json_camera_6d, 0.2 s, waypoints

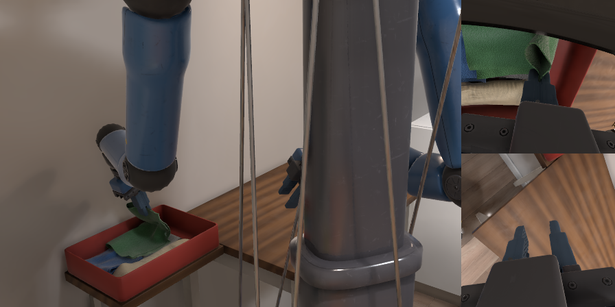R 138 103 1273, -39 67 64, -32 -74 58, 31. L -225 146 1406, 26 81 53, 62 -56 56, 3. Base. Camera 702, -5 -94 -33
{"right": {"position": [0.138, 0.103, 1.273], "rotation": [-0.864, -0.019, -0.503, -0.324, -0.744, 0.584], "gripper": 0.031}, "left": {"position": [-0.225, 0.146, 1.406], "rotation": [-0.744, -0.181, 0.643, 0.616, -0.558, 0.556], "gripper": 0.003}, "base": [0.000, 0.000, 0.000]}

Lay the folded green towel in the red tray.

{"right": {"position": [0.138, 0.103, 1.273], "rotation": [-0.863, -0.023, -0.504, -0.322, -0.744, 0.585], "gripper": 0.031}, "left": {"position": [-0.235, 0.163, 1.401], "rotation": [-0.745, -0.180, 0.643, 0.613, -0.566, 0.552], "gripper": 0.000}, "base": [0.000, -0.001, 0.000]}
